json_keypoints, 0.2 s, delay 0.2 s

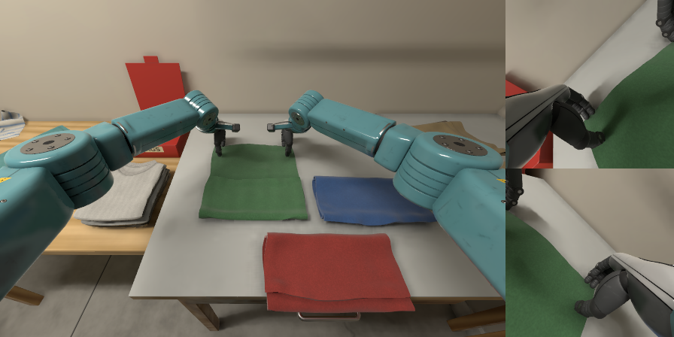R 719 -116 858, -3 0 -100, 100 0 -3, 37, tips 15 20 124, 21 73 125, 4 72 125. L 719 112 857, -3 0 -100, -100 0 3, 38, tips 15 -20 125, 21 -73 125, 4 -73 125. Base. Head 0 45. Camera 175 0 1300, 71 0 -71, 0 -100 0
{"right": {"points": [722.9, -115.7, 977.5, 690.4, -115.5, 858.5, 747.8, -115.7, 856.7], "thumb": [15.0, 20.1, 124.3], "index": [21.1, 72.6, 125.3], "middle": [4.1, 72.5, 125.0]}, "left": {"points": [723.0, 111.9, 977.3, 690.7, 111.8, 858.2, 748.3, 111.7, 856.6], "thumb": [15.3, -20.2, 124.6], "index": [21.2, -72.9, 125.2], "middle": [4.3, -72.8, 124.9]}, "base": [0.0, 0.0, 0.000], "head": [0.001, 0.785]}

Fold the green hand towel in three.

{"right": {"points": [722.9, -115.6, 973.0, 692.6, -115.5, 854.0, 744.9, -115.7, 852.2], "thumb": [15.0, 24.1, 124.3], "index": [21.1, 69.4, 125.2], "middle": [4.1, 69.4, 124.8]}, "left": {"points": [722.8, 111.8, 972.8, 692.9, 111.8, 853.6, 745.3, 111.8, 852.0], "thumb": [15.3, -24.6, 124.6], "index": [21.2, -69.7, 126.1], "middle": [4.3, -69.7, 125.8]}, "base": [0.1, 0.0, 0.000], "head": [0.001, 0.782]}
